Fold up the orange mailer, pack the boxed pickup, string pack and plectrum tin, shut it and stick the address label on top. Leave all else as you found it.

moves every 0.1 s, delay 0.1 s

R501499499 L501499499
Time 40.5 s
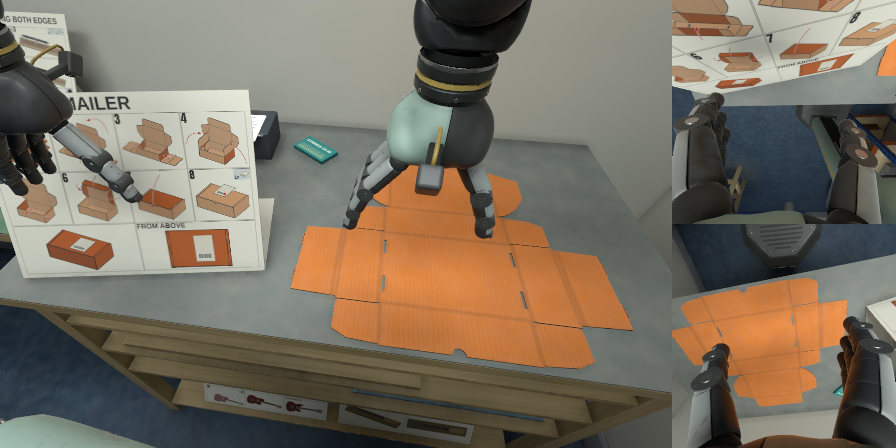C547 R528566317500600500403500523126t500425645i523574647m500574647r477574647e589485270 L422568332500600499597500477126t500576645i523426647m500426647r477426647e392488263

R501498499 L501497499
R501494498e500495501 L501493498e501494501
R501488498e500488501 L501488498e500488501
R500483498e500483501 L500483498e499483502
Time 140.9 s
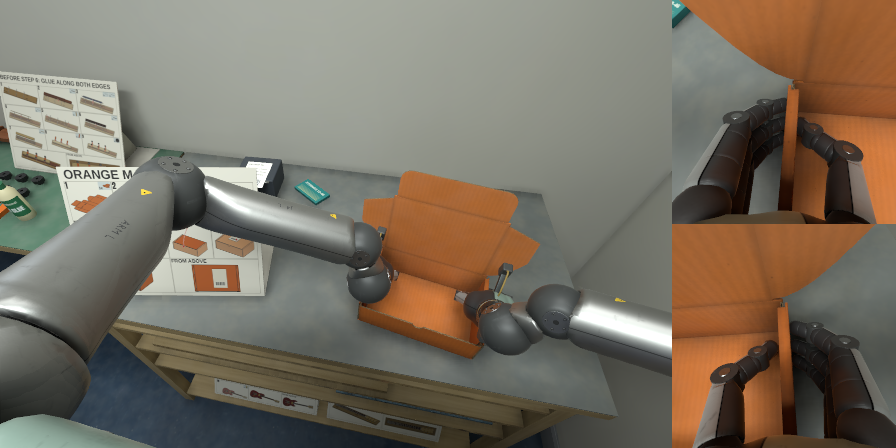C547 R584661345524573564593500464012t500484645i523515647m500514647r477515647e633578264 L527664367515574566594509468003t500519643i523497646m500498645r477499645e449573332

Rt500505500i500499500m500501500r500495500
Rt500505500r500499500
Rt500506497i500495498m500495498r500496498
Rt500515493i500489496m500490497r500490496
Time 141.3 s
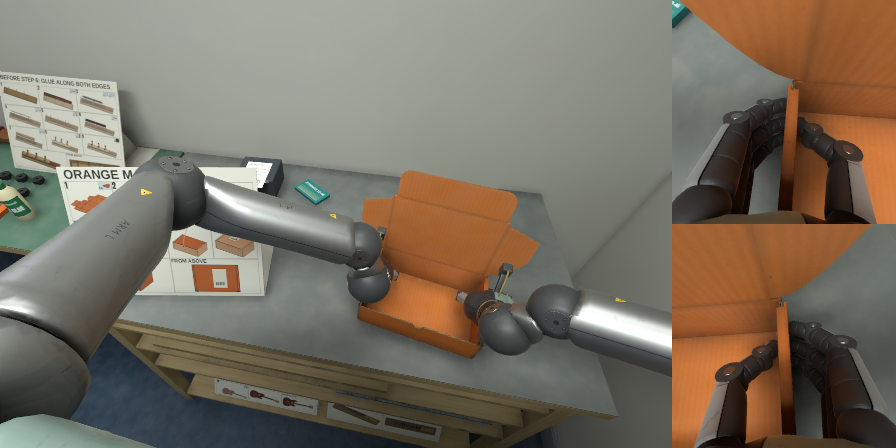C547 R584661345524573564593500464008t500488645i523514647m500514647r477513647e633578264 L527664367515574566594509468003t500519643i523497646m500498645r477499645e449573333

Rt500522487i500484493m500485494r500485493
Rt500522487r500485494
R498502499t500523487i500484494r500485494
R498504499t500522487m500487495
hold
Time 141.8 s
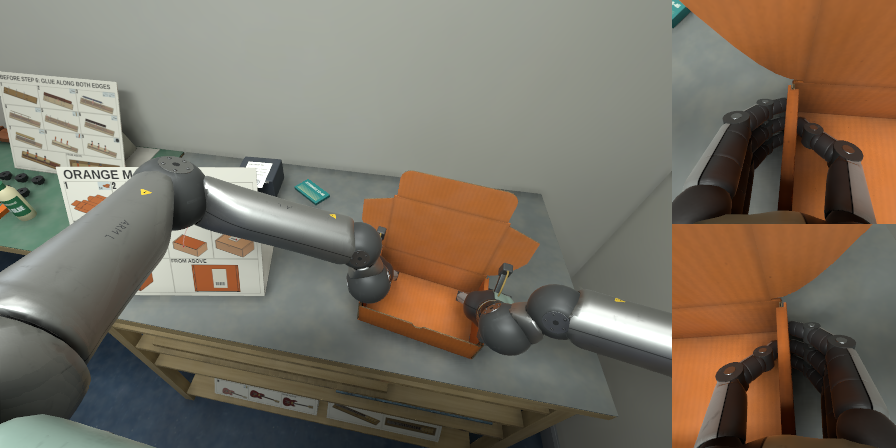C547 R584661345525573564593500464004t500490644i523512646m500512646r477511646e633578265 L527664367515574566594510468003t500519643i523497646m500498645r477498645e449573332

R499503499 L500499499501499500500
L501498498503496499500
L502497496504494498500
hold
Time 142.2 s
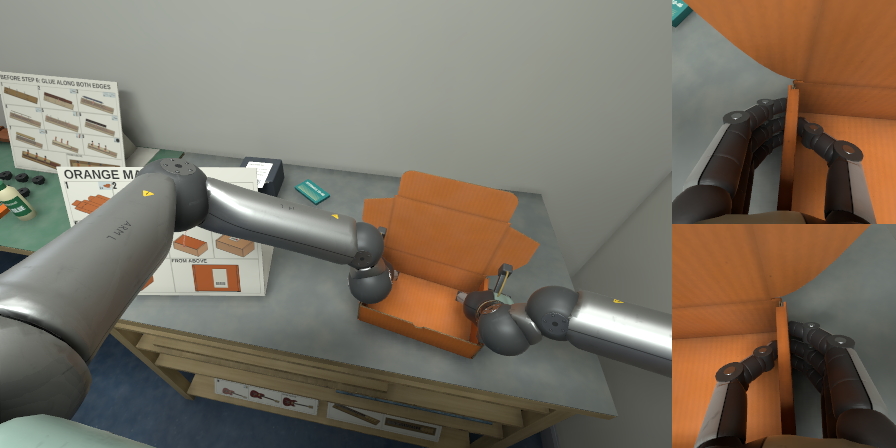C547 R585661345525573564593500464003t500490644i523511647m500512646r477511646e634578265 L527664367513574566595510470004t500519643i523497646m500498646r477498645e450574332

L502499498503498499500
hold
hold
L501494497508497498500t500481492i500512493m500509495
L500490496513496496500t500483494i500511494m500508496r500510495
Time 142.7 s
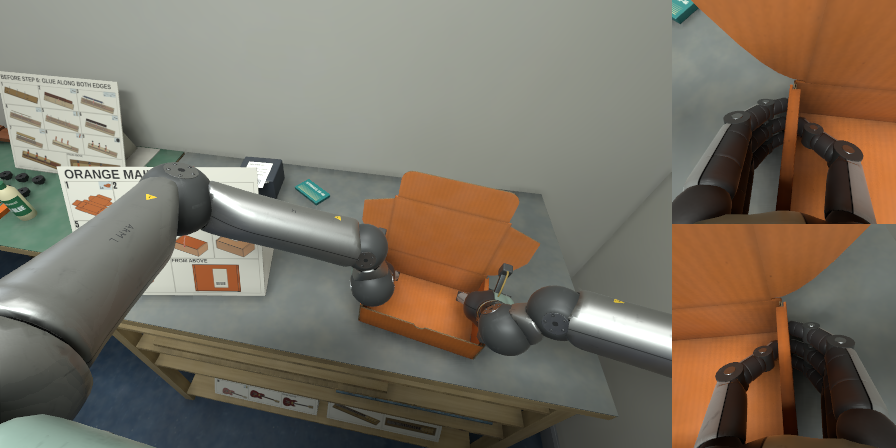C547 R585661345525573564593500464003t500490644i523511647m500512646r477512646e634578265 L527663366513573567596509472004t500519643i523498646m500498646r477498646e450575332

L501495496514497495500t500485494i500510494r500509495
L502502498514498495500t500485495i500509495m500507497r500509496
L503505498512498496500t500486495
L502506498t500487495m500507497r500508496
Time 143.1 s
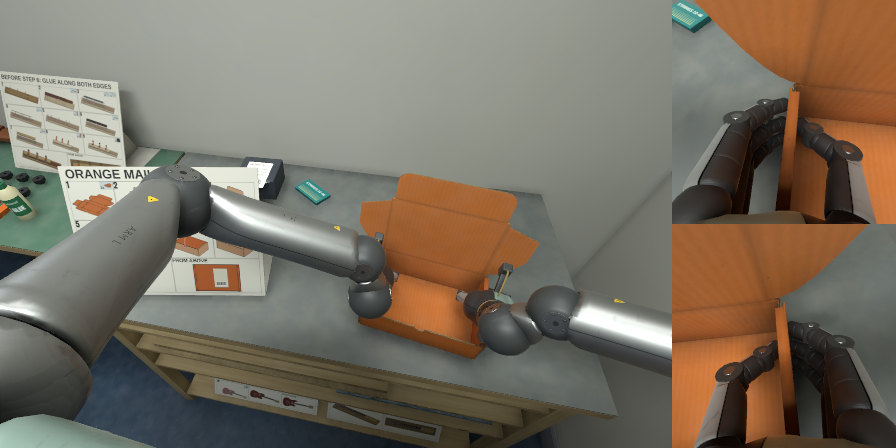C547 R585661345525572564593500464003t500490644i523511647m500512646r477512647e634578265 L527662366514566574597508475004t500519644i523497646m500497646r477498646e451576332

L502509498i500508496r500507496
L502511498m500506497
L502512497r500507497
L502514497
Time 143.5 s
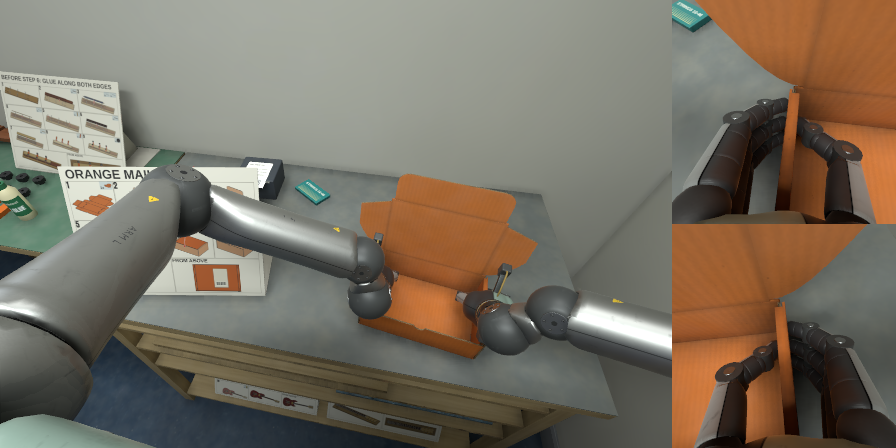C547 R585662346525573564593500464003t500490644i523511647m500511646r477512647e634578265 L527662366514566574597507476004t500519644i523497646m500497646r477497646e451576333

L502514497i500507497
hold
hold
L502513497509499499500
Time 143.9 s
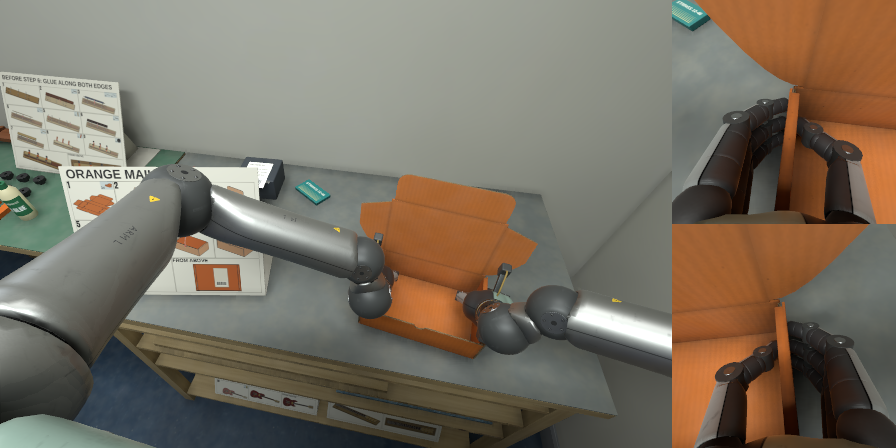C547 R585662346525573564593500464003t500490644i523511647m500511646r477512647e634578266 L527663367514566573597507476004t500519644i523497646m500497646r477497646e451576333

L503508498503499501500
L503502499497499503500e504510496
Re500503497 L503500499499500503500
R500503498500500500500 L502501499502500501500
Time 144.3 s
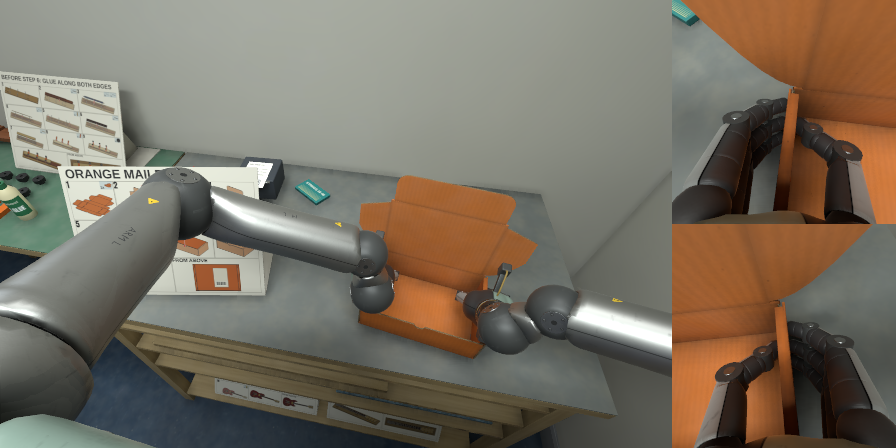C547 R585662346525573564593500464003t500490644i523511647m500511646r477512646e634578266 L527663366511571570597508476004t500519644i523497646m500496646r477496646e451578332

hold
hold
R499501498t500517492i500489495m500491497r500488495 L501499498t500491497i500506497m500505498r500506497
R499499498t500506498i500496499m500497499r500496499 L501498498t500497499i500502499m500502499r500502499
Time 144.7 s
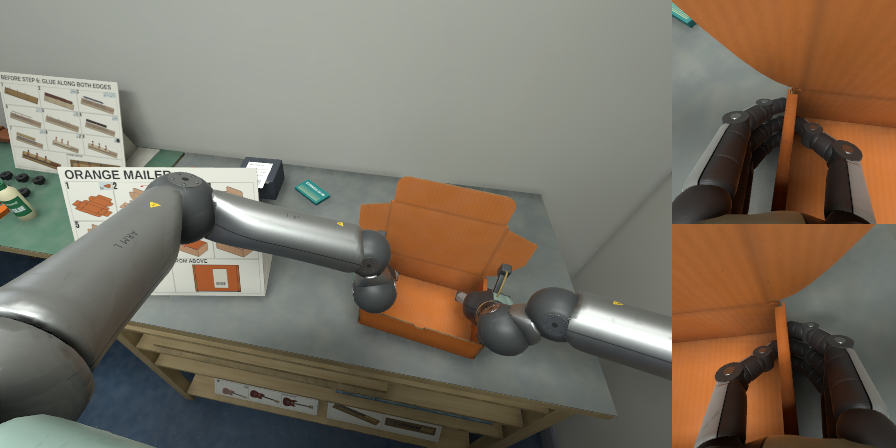C547 R585662345525572564593500464003t500490644i523511647m500511646r477511646e634579264 L527663366510570571597510476004t500519644i523496646m500496646r477497646e451578331

R499497499t500499500i500501500m500501500r500501500 L501497499t500501500i500499500m500499500r500499500
R499496499 L501495498
L500496498t500501500r500499500
Rt500499499i500500499m500500499r500500499 Lt500501500i500500499m500500499
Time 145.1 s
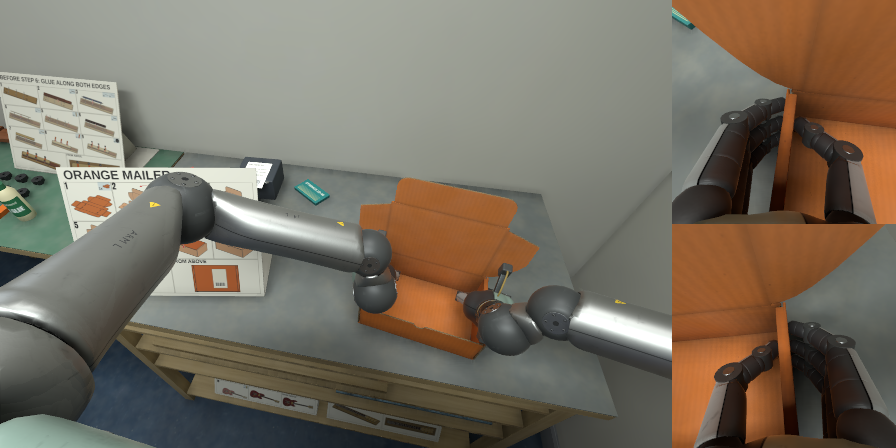C547 R584661345525573564593500464007t500488644i523513647m500513647r477514647e633579264 L527662366510570571597510476008t500520644i523494647m500494646r477495647e451578331

Rt500497499i500502499m500502499r500502499 Lt500503499i500498499m500498499r500498499
R499499499t500492500i500507500m500507500r500506500 Lt500508500i500491499m500491499r500491499
Rt500488500i500512499m500512500r500511499 Lt500511501i500483500m500483500r500485500
Rt500487501i500512500m500512501r500511500 Lt500513501i500482500m500482500r500481500
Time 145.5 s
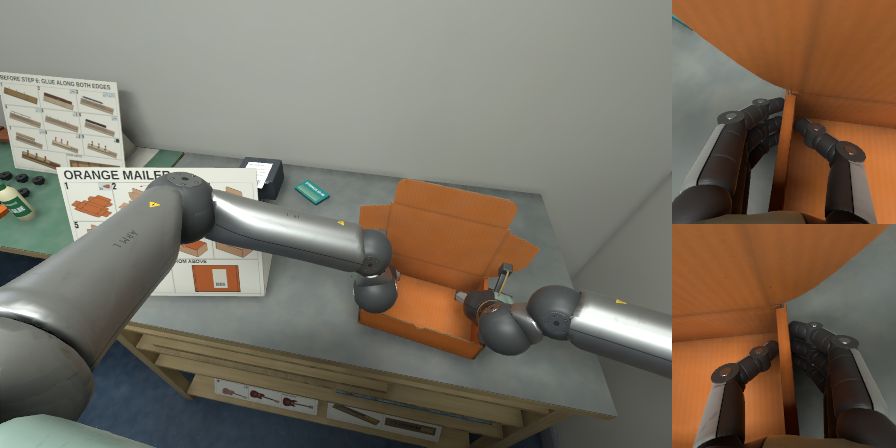C547 R584661345525573564593500464012t500485644i523515646m500516646r477516646e633579264 L527662365511570571597510476013t500523644i523492646m500492646r477492646e451578331

Rt500489501i500510500m500509500r500509500 Lt500510501i500485501m500485501r500485501
Ri500505500
Rm500502500 Lt500502500
R499496499i500501500 L499495498500500499500r500498500
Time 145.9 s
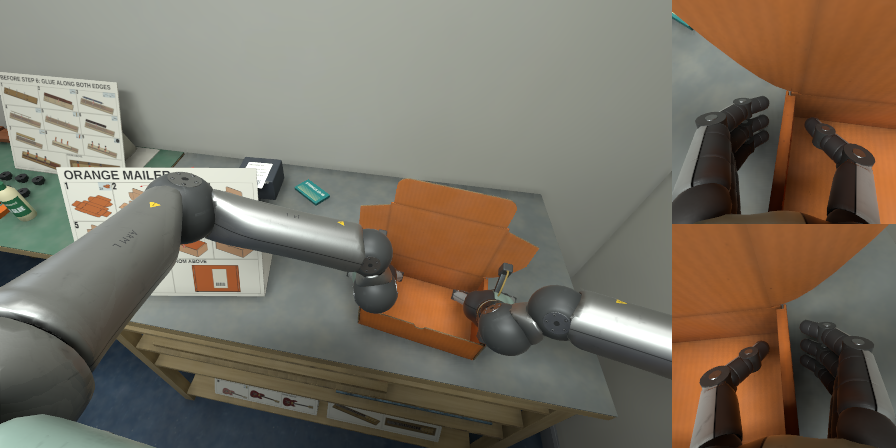C547 R584661345525573564593500464037t500473645i523527646m500527646r477527646e633579264 L527662365511570571597510476043t500534645i523473647m500474646r477474647e451578331

R498479498498499501500t500498500 L499477494498502497500t500498500
R497461495496498502500 L498459489495503495500t500502500i500496500m500496500r500495500
R501456491493498502500t500499500 L494460488492498491500t500506500i500492500m500492500r500492500
R508462487489499504500e504476505 L490471490489491489500t500510500i500489500m500489500r500489500
